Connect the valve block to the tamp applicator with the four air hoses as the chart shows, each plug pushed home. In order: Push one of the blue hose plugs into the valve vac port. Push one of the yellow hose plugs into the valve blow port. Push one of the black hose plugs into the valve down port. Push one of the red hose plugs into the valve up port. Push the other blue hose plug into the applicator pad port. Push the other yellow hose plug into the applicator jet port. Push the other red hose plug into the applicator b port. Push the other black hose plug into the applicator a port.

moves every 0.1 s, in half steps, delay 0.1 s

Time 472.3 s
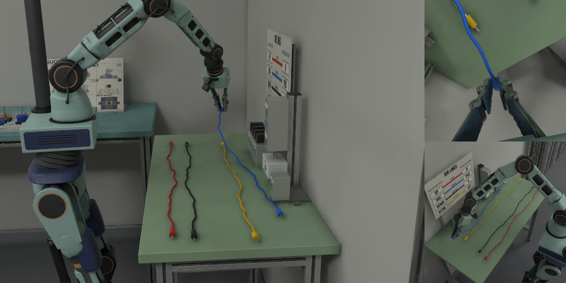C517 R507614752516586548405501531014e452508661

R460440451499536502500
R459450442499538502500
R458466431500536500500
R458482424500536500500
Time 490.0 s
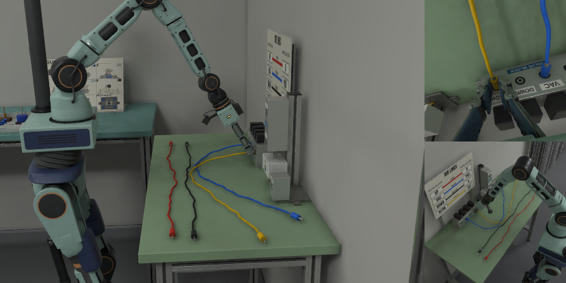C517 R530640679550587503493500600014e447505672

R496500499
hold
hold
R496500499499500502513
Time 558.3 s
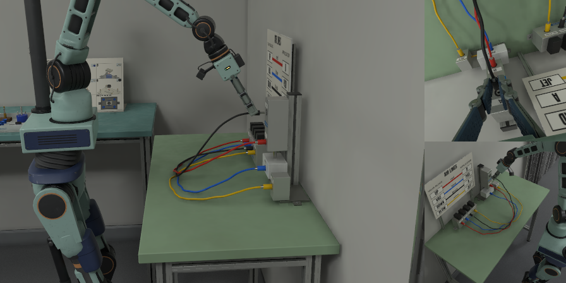C517 R528589625550586504493500600014e416485626

R513500500
R514500501
hold
hold
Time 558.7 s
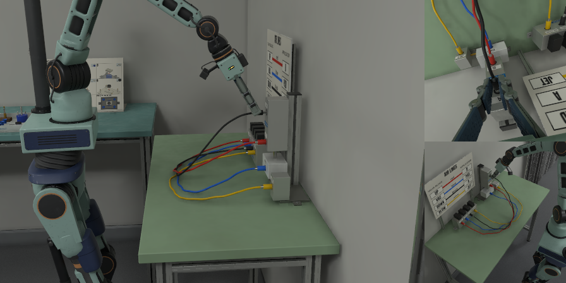C517 R530589625550587504493500600014e418486624

hold
R512500502500500497500
R519498502
R524498501
R523498503501500496500
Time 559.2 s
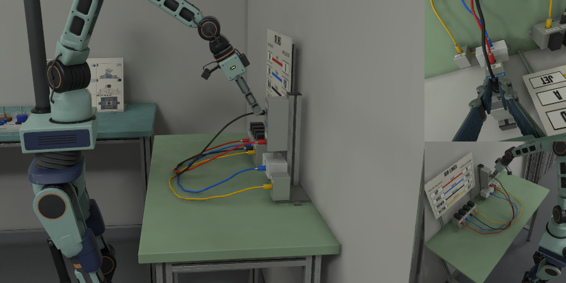C517 R532589625550587503493500600014e419487624

R528498504
R532496505
R532496505
hold
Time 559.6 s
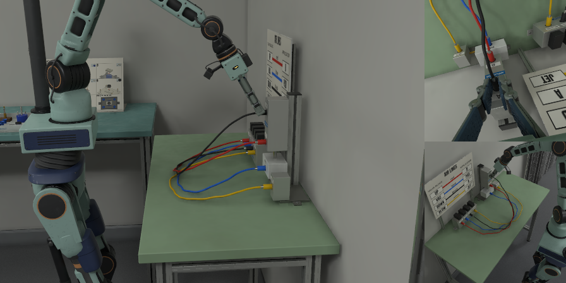C517 R533589625549587503493500600014e421488624

hold
R518498504
R510498503499500494500
R503500502
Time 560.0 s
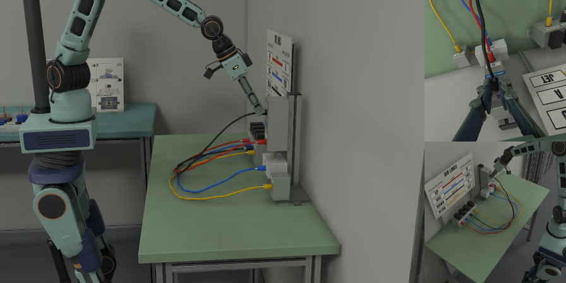C517 R533589625550587503493500600014e421488624

R496500502500500497500
R496500502500500500500
hold
hold
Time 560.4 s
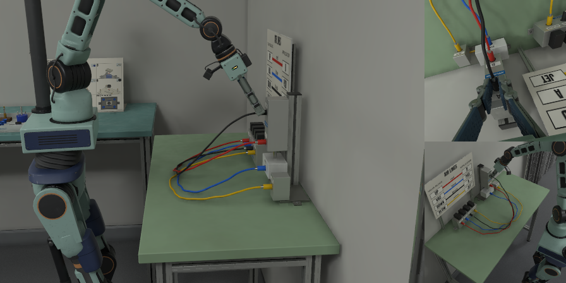C517 R533589625550586503494500600014e420487625

R496500502502500501513
hold
hold
hold
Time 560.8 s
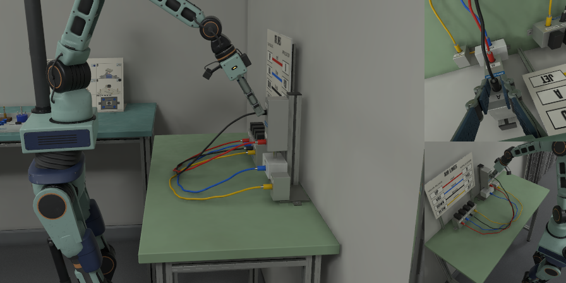C517 R533589625550587503494500600028e420487625

R498498499
R490488500
R478474498500500500503
R461460497
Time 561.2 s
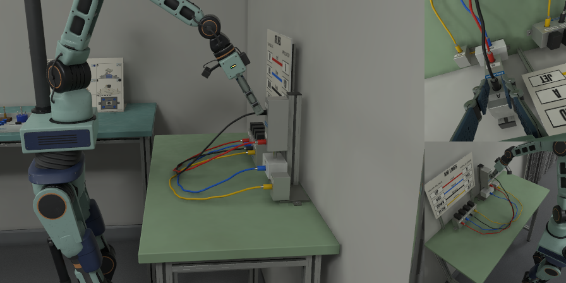C517 R531588626550587503494500600028e419486625

R444454497500498500509
R425458494
R414466496500500500510
R411476496
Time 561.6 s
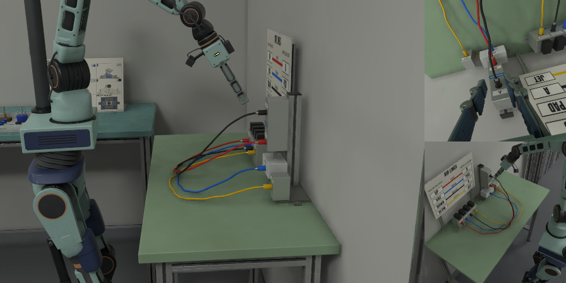C517 R518578624550586503493500600040e406480630

R418484497502500501506
R435488495
R457492496
R478496498
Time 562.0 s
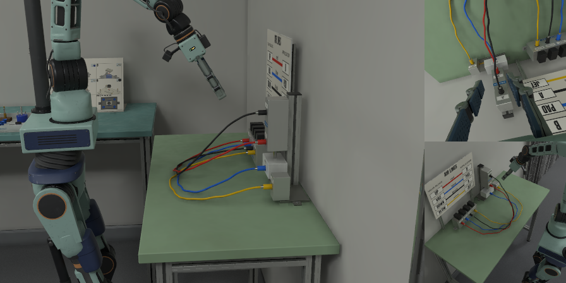C517 R502575623551586503494500600050e392476644

hold
hold
hold
hold
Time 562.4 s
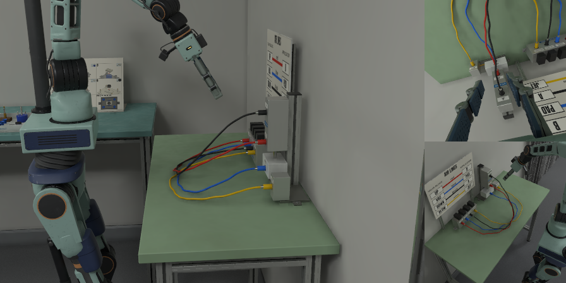C517 R500574623550586504494500600050e390475648

hold
hold
hold
hold
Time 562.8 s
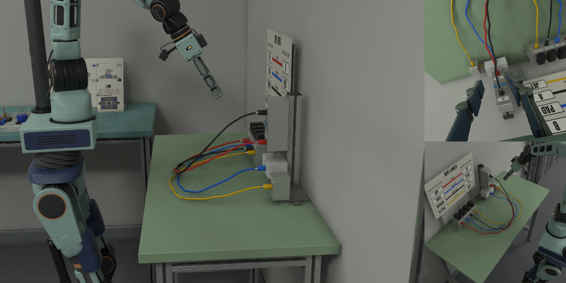C517 R500574623550586504494500600050e390475647

hold
hold
hold
hold
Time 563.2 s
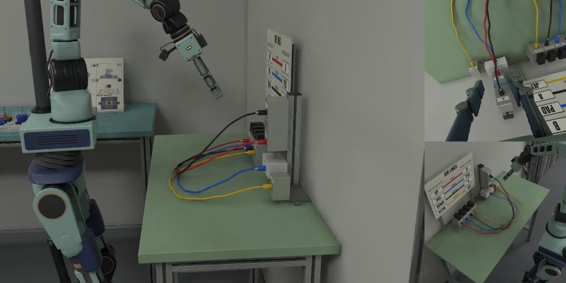C517 R500574623550586504494500600050e390475647

done
